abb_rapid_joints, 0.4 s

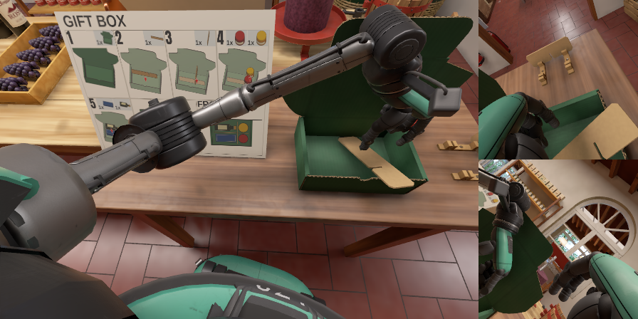R joints 30 136 -54 129 54 45 29, 408 -336 245, 61 31 -73, 46 61 64, 30, tips 15 24 124, 24 69 125, 6 69 125, -10 41 66, -21 39 60. L joints 63 1 -58 87 54 -81 5, 449 -166 97, -14 3 -99, -44 89 9, 43, tips 15 -7 125, 16 -86 125, 6 -44 75, -10 -40 66, -22 -39 60. Torso joints 228. Base. Head 17 51. Camera 131 22 462, 48 18 -86, 29 -95 -4
T_ROB_R: MoveAbsJ [30.3,135.5,-53.9,129.1,54.1,45.5,29.2], vmax, fine, tool0;
T_ROB_R: g_MoveTo 30.1;
T_ROB_R: Set_thumb [15.1,23.9,124.1];
T_ROB_R: Set_index [23.8,68.9,125.1];
T_ROB_R: Set_middle [6.0,69.2,124.9];
T_ROB_R: Set_ring [-9.9,40.6,66.0];
T_ROB_R: Set_little [-21.1,39.4,59.7];
T_ROB_L: MoveAbsJ [63.2,1.4,-58.1,86.6,53.6,-80.8,5.4], vmax, fine, tool0;
T_ROB_L: g_MoveTo 42.8;
T_ROB_L: Set_thumb [15.3,-7.2,124.8];
T_ROB_L: Set_index [15.5,-86.3,125.4];
T_ROB_L: Set_middle [6.1,-43.7,74.8];
T_ROB_L: Set_ring [-9.7,-40.3,66.5];
T_ROB_L: Set_little [-21.6,-39.0,60.1];
Set_torso [227.6];
Set_base [0.0,0.0,0.0];
Set_head [17.3,51.5];

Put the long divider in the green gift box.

T_ROB_R: g_MoveTo 30.3;
T_ROB_R: Set_thumb [15.0,24.0,124.1];
T_ROB_R: Set_index [23.8,68.9,125.0];
T_ROB_R: Set_little [-20.8,39.5,59.1];
T_ROB_L: MoveAbsJ [60.1,3.3,-59.0,88.5,51.8,-77.4,4.8], vmax, fine, tool0;
T_ROB_L: g_MoveTo 42.7;
T_ROB_L: Set_thumb [15.3,-7.3,124.8];
T_ROB_L: Set_index [15.5,-86.5,125.4];
T_ROB_L: Set_middle [6.6,-44.0,74.1];
T_ROB_L: Set_ring [-9.7,-40.3,66.6];
T_ROB_L: Set_little [-21.2,-39.0,60.3];
